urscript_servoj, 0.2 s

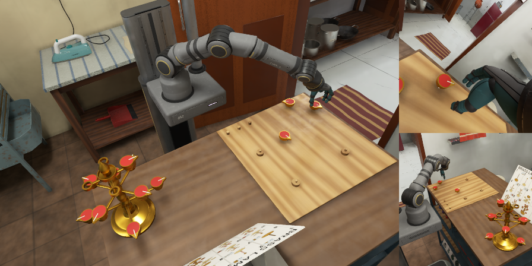R joints -32 57 22 64 11 34 -51, 428 474 87, 0 -1 -100, 11 99 -1, 49, tips 13 8 105, 18 70 105, 3 70 105. Torso joints 591. Base. Camera 1012 -267 830, -66 24 -71, 44 89 -12
servoj([-0.5655, 0.9894, 0.3842, 1.1214, 0.1912, 0.5866, -0.8901])
rq_move(100)
set_thumb([0.013, 0.008, 0.105])
set_index([0.018, 0.070, 0.105])
set_middle([0.003, 0.070, 0.105])
set_torso([0.591])
set_base([0.000, 0.000, 0.0000])

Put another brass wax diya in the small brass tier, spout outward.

servoj([-0.6295, 1.0890, 0.3933, 1.0193, 0.1735, 0.5914, -0.9068])
set_base([0.000, 0.000, -0.0001])
